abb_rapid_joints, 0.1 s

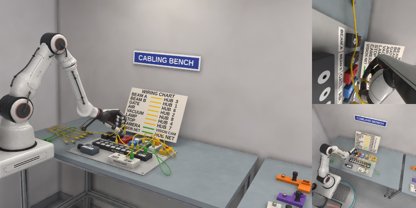R joints 6 29 127 43 -51 -69, 661 -192 81, 29 -80 -53, 94 34 0, 1, tips 24 50 155, 27 79 157, 10 64 88, -15 62 79, -31 60 72. Torso joints 573. Base. Camera -794 -1199 671, 85 47 -22, 50 -87 6
MoveAbsJ [6.1,29.4,127.1,43.3,-50.8,-68.8], vmax, fine, tool0;
g_MoveTo 0.6;
Set_thumb [24.1,49.6,154.8];
Set_index [26.6,78.9,156.7];
Set_middle [9.5,64.2,88.0];
Set_ring [-14.7,61.8,78.8];
Set_little [-31.4,60.1,71.7];
Set_torso [572.6];
Set_base [0.0,0.0,0.0];

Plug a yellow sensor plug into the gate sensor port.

MoveAbsJ [5.9,30.6,127.5,43.1,-53.9,-66.1], vmax, fine, tool0;
g_MoveTo 0.0;
Set_thumb [26.2,61.9,149.6];
Set_index [28.4,67.8,150.6];
Set_middle [9.5,64.0,88.2];
Set_ring [-15.0,62.0,78.2];
Set_little [-30.6,60.0,72.1];
